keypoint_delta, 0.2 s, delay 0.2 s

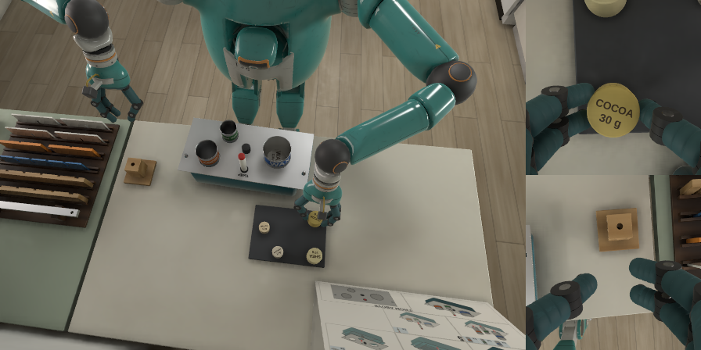R -368 654 437, -10 95 -29, -99 -5 16, 24, tips 0 -21 146, 12 20 147, -12 20 147. L 108 828 221, -6 95 -30, -98 0 19, 31, tips 0 26 145, 12 -22 146, -12 -23 146. Base. Camera 870, -4 92 38, 100 4 0

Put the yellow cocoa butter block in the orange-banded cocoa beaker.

R500500500504500500495499501t500499500i500500500m500500500 L446449509507500504476501502t500493498i500504499m500505499
